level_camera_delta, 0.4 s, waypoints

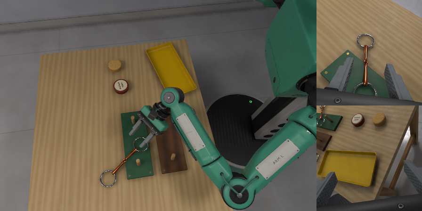R 34 730 954, -37 66 -65, -67 29 68, 110. L -57 827 270, -60 60 -53, -66 0 75, 52. Camera 1769, 2 90 44, 100 -2 0

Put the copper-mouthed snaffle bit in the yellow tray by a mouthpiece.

R500500500500500500500 L491509511500486500497
